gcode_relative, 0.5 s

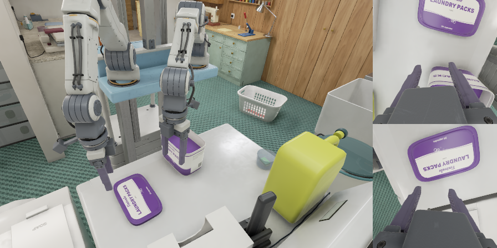R 638 -390 93, 1 7 -100, 93 -36 -1, 54. L 698 -205 133, 0 -3 -100, -95 -31 1, 54. Camera 1108 -462 595, -66 48 -58, 57 82 3

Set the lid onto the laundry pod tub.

T1 G91 G1 X31.3 Y-8.5 Z-51.7 A0.7 B-0.5 C16.3 S54.0
T2 G91 G1 X-12.0 Y-38.4 Z-84.2 A-0.3 B-0.4 C-13.4 S54.0
